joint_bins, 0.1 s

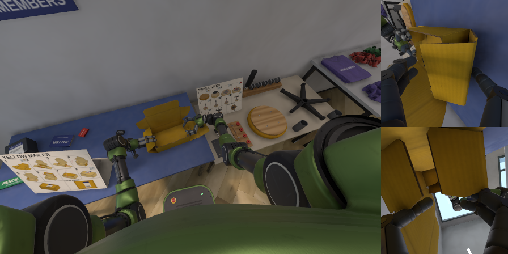R joints 9 20 44 83 -68 157, 543 -64 81, -25 94 -22, -96 -22 15, 44, tips 0 -27 131, 12 35 134, -12 33 134. L joints 13 -5 101 13 -85 -93, 483 174 93, 27 -75 -60, 5 63 -77, 96, tips 0 56 146, 12 -57 147, -12 -56 147. Torso joints 695. Base. Camera 90 -14 903, 48 -10 -87, -20 -98 0

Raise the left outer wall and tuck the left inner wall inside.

128 128 128 128 128 128 104 128 128 128 128 128 128 128 128 128 126 128 128 126 128 130 182 128 127 128 128 128 128 128 129 128 128 128 128 128
